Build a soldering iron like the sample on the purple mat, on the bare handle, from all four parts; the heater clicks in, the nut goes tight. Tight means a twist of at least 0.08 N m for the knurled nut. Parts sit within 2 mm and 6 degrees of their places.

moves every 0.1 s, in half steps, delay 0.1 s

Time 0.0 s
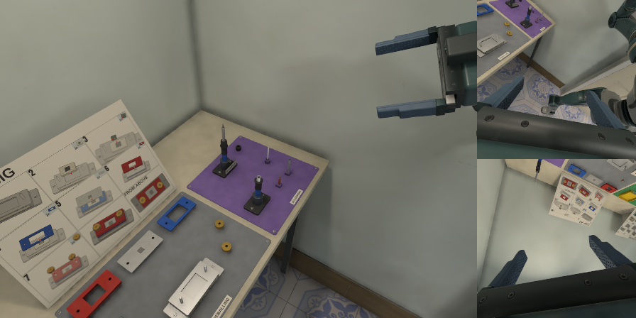C544 R555559358413538531486542410110e638597372 L517603250539555574592470475110e539609159

hold
B503501497
B512503489
B524505479
B536507469
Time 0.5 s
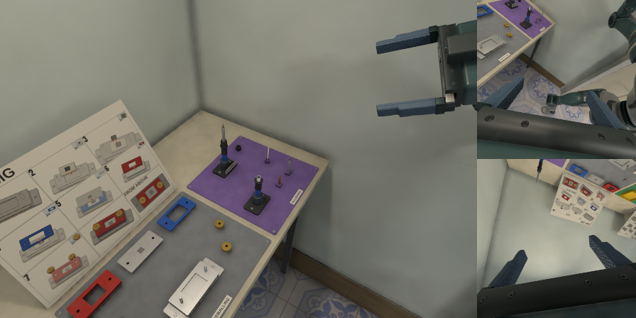C544 R555559359413537533484542411110e638597372 L515603252540555573591470473110e535609160

B547508460
B554509453
B559510449
B562511446
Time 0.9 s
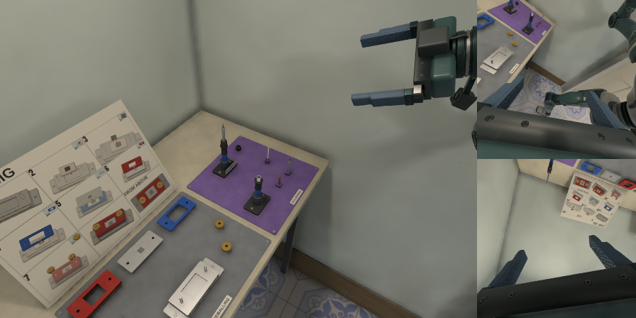C544 R548559369419538546471542414110e632597369 L493603268550555566586470459110e498609175

B563511445
B561511446
B557510450
B550508457
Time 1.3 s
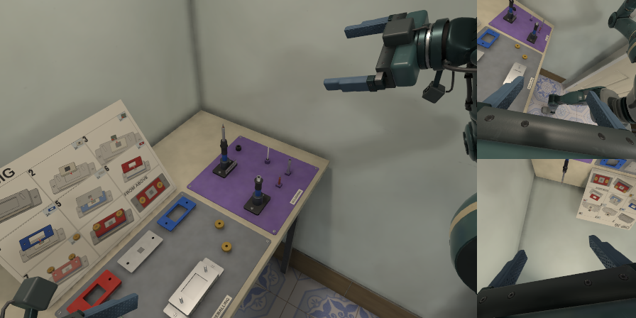C544 R543560379427538557459542419110e627597367 L474603288560555558579470447110e470609192

B541507464
B530506473
B519504483
B507501493
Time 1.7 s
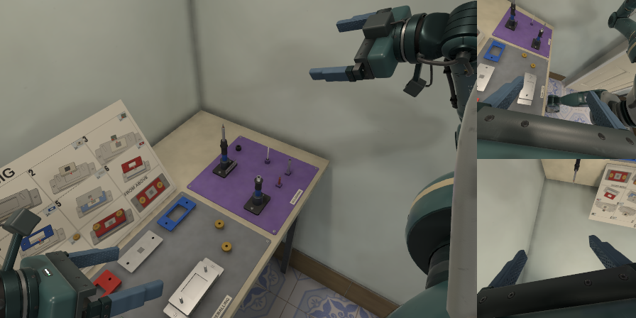C544 R540560387433538564451542424110e623597366 L462603303565555552574469440110e447609210

hold
hold
hold
hold
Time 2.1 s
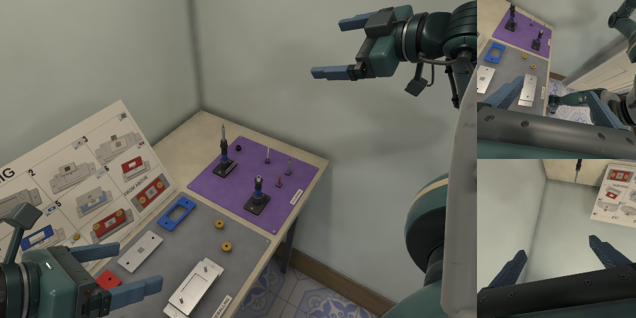C544 R541559387433538564450542424110e623597366 L463603303565555552573470439110e445609212

hold
hold
hold
R498502499501498498500
R496506501504496493500
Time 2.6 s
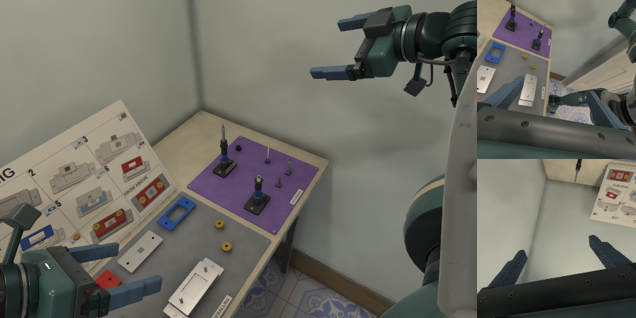C544 R541559387433538564451542424110e622597366 L462603303565555552573470439110e445609212

R491514502506492485500
R485520502510488478500
R481528503512484472500e492496506
R478534504516480465500e489498509
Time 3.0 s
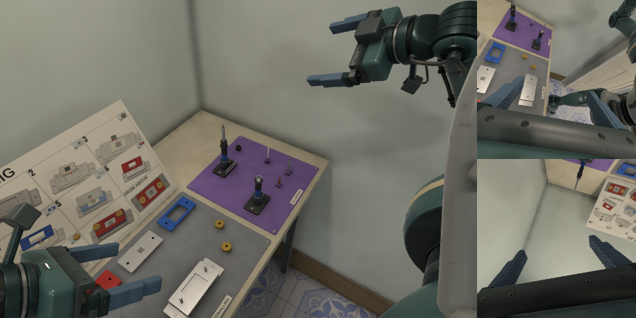C544 R538563387434543562462552424110e622596366 L462603303565555552573470439110e445609212

R476540504520474460500e490494507
R475548501521470454500e492492508
R475554501522466450500e492490508
R475558501523460448500e492492508
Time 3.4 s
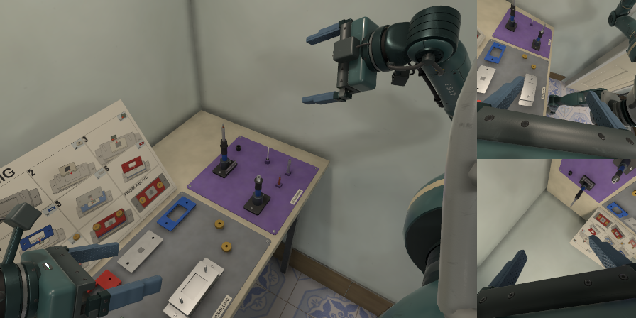C544 R532574388438557555503571430110e620594368 L462603303565555552573470439110e445609212

R477562500523456446500e492492508
R482566499524452442500e489488509
R485568500524450442500e492486508
R490572499524448444500e490486506
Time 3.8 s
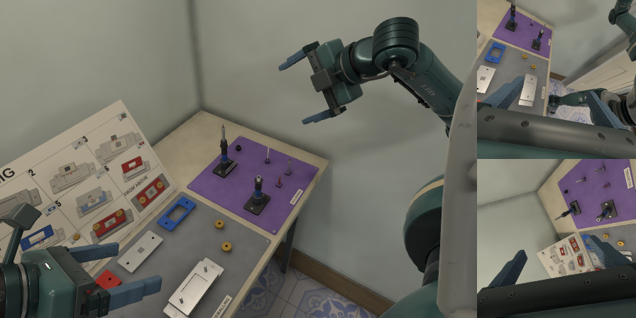C544 R528586388446570547549571450110e618592370 L462603303565555552573470439110e445609212

R494572498521446446500e492492506
R501570498517444447500e492490506
R506566500514446448500e496486505
R511564499513448452500e497484503
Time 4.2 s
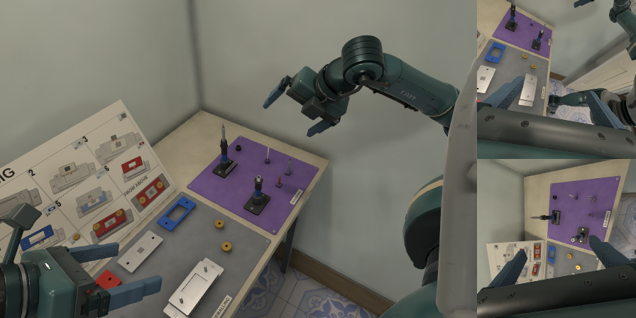C544 R527602388460583539587547488110e616590371 L462603303565555552573470439110e445609212

R513558499510450457500e497490503
R515554500506454462500e499492502
R515548498503458466500e495492503
R517540499502464469500
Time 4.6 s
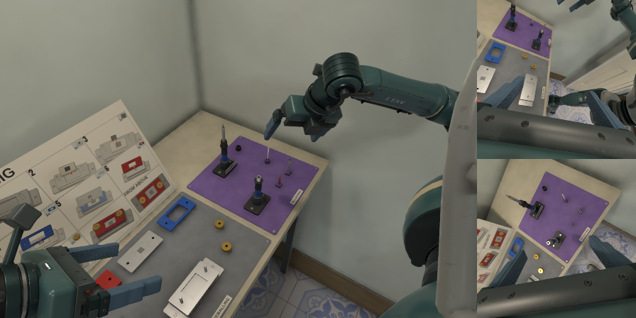C544 R530615387474591533595518525110e616587372 L462603303565555552573470439110e445609212

R515532500503470476500
R513528499501476482500e500498500
R509518498499484487500e498508501
R506510500500490494500
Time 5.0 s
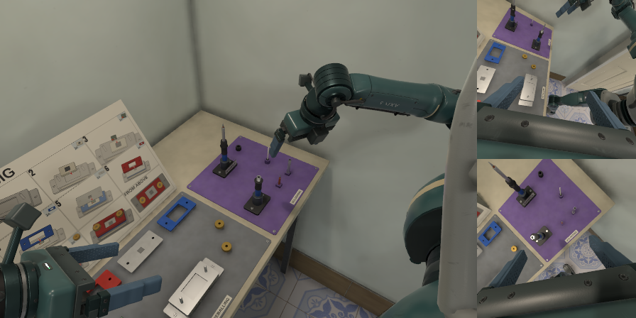C544 R533622387483594529589502545110e616585372 L462603303565555552573470439110e445609212

hold
hold
hold
R495514517500500500460
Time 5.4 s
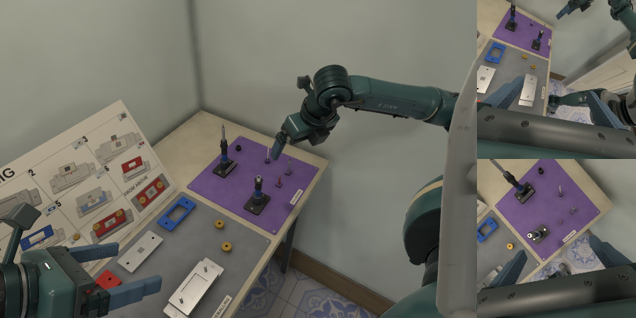C544 R534622387484594529588500547110e616587372 L462603303565555552573470439110e445609212

R490530535500500500460
R485542554500500500460
R481552567500502500460
R481560576500504500460
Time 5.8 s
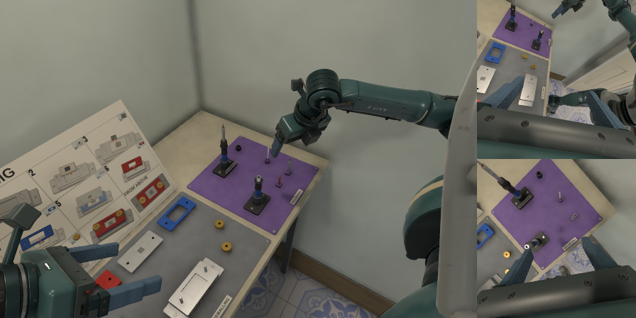C544 R531629396484595529588500548081e614589372 L462603303565555552573470439110e445609212

R480562580502504501460
R480560580502504501461
R480560580502504501500
R481558576502506501500
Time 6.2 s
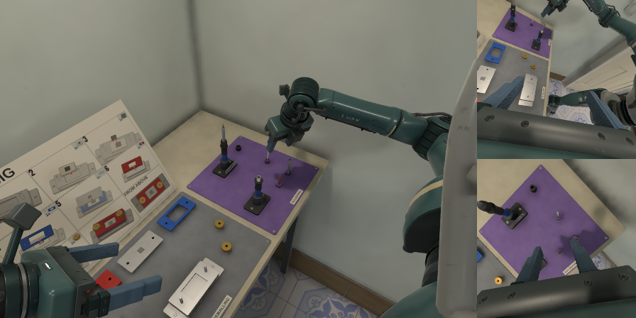C544 R526644415485594529589500545041e604605373 L462603303565555552573470439110e445609212

R484556566
R489544549502504501500
R494532529
R498518514
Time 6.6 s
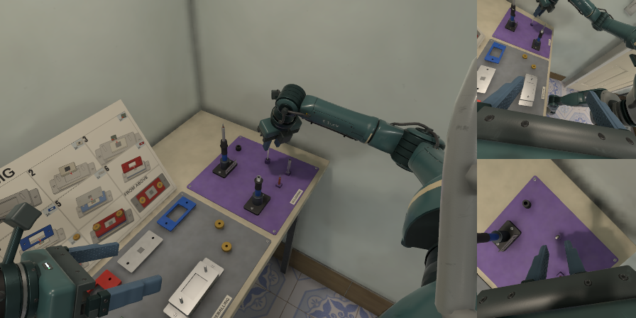C544 R523653425486594530591500542029e597610373 L462603304565555552573470439110e445609212

R498508506
hold
hold
hold
R498516506
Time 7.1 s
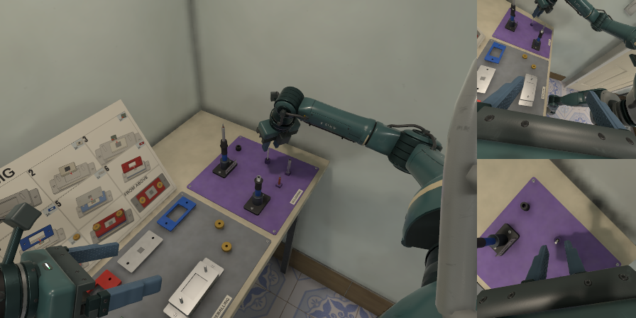C544 R523655427486594531591500542029e596611373 L462603303565555552573470439110e445609212

R495532511
R493536510
R495528509
R498514506
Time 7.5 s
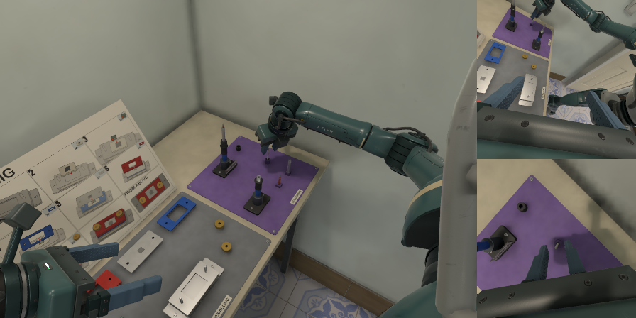C544 R522660428486594531591500542029e594613373 L462603304565555552573470439110e445609212

R499504502
hold
R500500500500500500471
R500500500
